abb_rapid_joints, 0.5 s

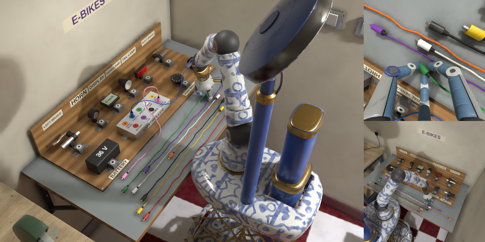R joints 38 26 2 119 -30 30 -97, 375 -302 19, -1 -27 -96, 7 96 -27, 19, tips 0 -19 147, 14 8 147, -14 9 146. Torso joints 505. Base. Camera -337 1016 1387, 38 -58 -72, -84 -54 -1
MoveAbsJ [37.8,25.6,2.0,119.1,-29.5,29.7,-97.1], vmax, fine, tool0;
g_MoveTo 18.8;
Set_thumb [0.0,-19.0,147.2];
Set_index [14.2,8.0,146.8];
Set_middle [-14.5,8.7,146.5];
Set_torso [505.1];
Set_base [0.0,0.0,0.0];

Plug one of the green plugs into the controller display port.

MoveAbsJ [38.0,25.8,2.1,119.1,-29.4,29.7,-97.3], vmax, fine, tool0;
g_MoveTo 0.5;
Set_thumb [0.0,-11.8,144.1];
Set_index [5.0,2.6,142.6];
Set_middle [-5.9,3.2,143.2];
Set_base [0.1,0.0,0.0];
